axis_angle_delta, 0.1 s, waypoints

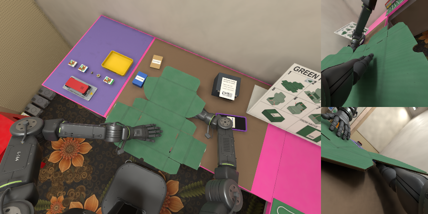R 630 -108 777, 13 48 -87, 23 84 50, 25, tips 46 87 62, 23 120 82, 4 129 86, -15 122 82, -34 103 71. L 416 58 780, 7 -10 -99, -52 85 -12, 27, tips 47 -87 62, 23 -121 80, 4 -132 82, -15 -122 80, -33 -103 71. Base. Camera 353 -37 1556, 30 10 -95, 39 -92 2

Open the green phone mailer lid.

right position: -5.3 -1.0 5.6; rotation: -0.92 0.20 0.33 6.4; gripper: 2.5; thumb: 0.3 -0.1 0.0; index: 0.0 0.0 0.0; ring: 0.0 0.0 0.0; little: 0.0 0.0 0.1
left position: -0.1 0.0 -0.4; rotation: 0.79 0.60 0.06 1.9; gripper: 1.2; thumb: -0.1 0.0 0.0; index: -0.1 0.2 0.3; middle: -0.1 0.8 0.9; ring: 0.0 0.1 0.2; little: 0.0 0.0 0.0
base: 0.0 0.0 -0.1
